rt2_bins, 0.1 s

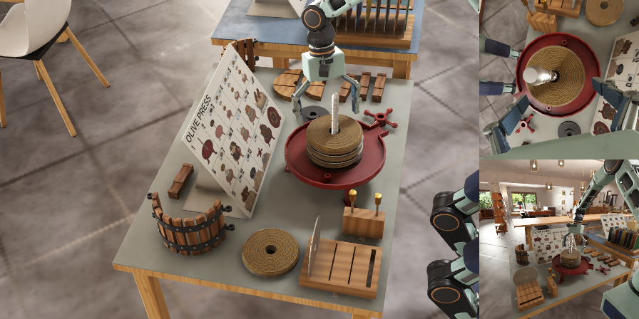R 504 20 183, -13 23 -96, 89 46 -1, 138. Base. Camera 306 1280 1274, 25 -68 -69, -96 -26 -9

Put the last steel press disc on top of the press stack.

0 127 147 138 122 126 117 72 128 128 128
